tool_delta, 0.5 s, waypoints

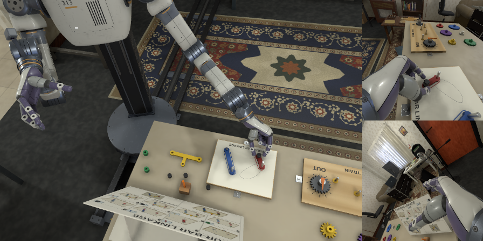R -390 518 437, 86 21 -47, -50 7 -87, 96, tips 15 -12 123, 21 106 124, 4 106 125, -13 107 122, -28 104 102. L 200 913 473, -8 76 -65, -99 0 13, 13, tips 15 -25 124, 15 -62 126, 7 -44 64, -10 -42 57, -22 -41 52. Base. Camera 949, -8 82 57, 99 10 0

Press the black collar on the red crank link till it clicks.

R500500500 L508503496500500500503t500501500i499493500m499501509r500501507l500501506
